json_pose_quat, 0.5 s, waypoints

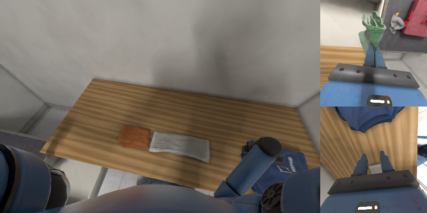R 320 -445 994, 13 -15 -98, -94 28 -17, 38. L 208 765 978, 3 20 -98, 15 97 20, 6. Base. Head 3 54. Camera 103 4 1712, 58 3 -81, 5 -100 0
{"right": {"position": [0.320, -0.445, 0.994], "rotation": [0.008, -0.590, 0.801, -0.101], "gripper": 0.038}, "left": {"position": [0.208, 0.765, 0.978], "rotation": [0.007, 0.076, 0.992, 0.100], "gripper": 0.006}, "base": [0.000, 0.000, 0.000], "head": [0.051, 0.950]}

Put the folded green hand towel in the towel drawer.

{"right": {"position": [0.319, -0.446, 0.994]}, "left": {"position": [0.207, 0.773, 0.918], "rotation": [0.008, 0.075, 0.992, 0.101], "gripper": 0.004}, "head": [0.050, 0.950]}
